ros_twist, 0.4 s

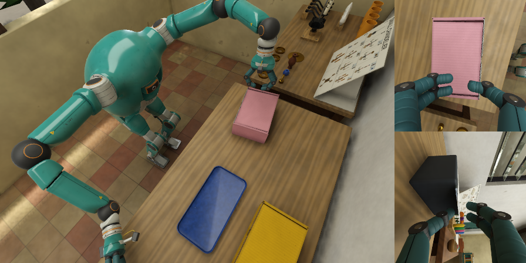R 558 -715 77, 79 -61 1, 0 1 100, 20, tips 0 -19 146, 12 19 147, -12 19 147. L 652 126 160, 12 -22 -97, -99 -9 -10, 23, tips 0 21 130, 12 -20 131, -12 -20 131. Base. Camera 747 -516 785, -30 44 -84, 87 48 -6

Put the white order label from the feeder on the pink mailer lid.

right_twist: {linear: {x: 0.000, y: 0.000, z: 0.000}, angular: {x: 0.00, y: 0.00, z: 0.00}}
right_gripper: {position: 0.005}
right_thumb: {thumb_x: 0.000, thumb_y: 0.017, thumb_z: 0.000}
right_index: {index_x: 0.000, index_y: -0.017, index_z: 0.000}
right_middle: {middle_x: 0.000, middle_y: -0.015, middle_z: 0.000}
left_twist: {linear: {x: 0.000, y: 0.000, z: 0.000}, angular: {x: 0.00, y: 0.00, z: 0.00}}
left_gripper: {position: 0.023}
left_thumb: {thumb_x: 0.000, thumb_y: 0.000, thumb_z: 0.000}
left_index: {index_x: 0.000, index_y: 0.000, index_z: 0.000}
left_middle: {middle_x: 0.000, middle_y: 0.000, middle_z: 0.000}
cmd_vel: {linear: {x: 0.000, y: 0.000}, angular: {z: 0.000}}
